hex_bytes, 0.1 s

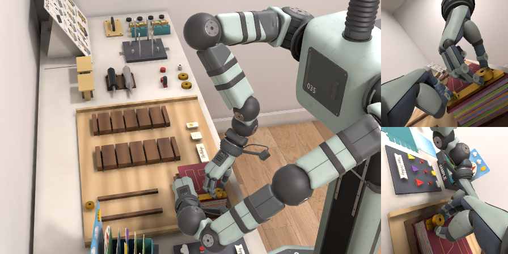R 81 1003 1035, -1 100 0, -77 -1 -64, 18, tips 7 23 103, 20 57 105, 4 52 104, -8 36 47. L 3 1012 1037, 8 80 60, 31 55 -77, 0, tips 18 -37 68, 16 -34 101, 5 -36 63, -8 -34 56. Base. Camera 1087, 0 60 80, 100 -1 0

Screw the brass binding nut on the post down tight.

8008008007FA7FE6EE9BF8187ED8078008008008048288078007F381A800800800800800800FFF800800800800800800800800800800800800800800800
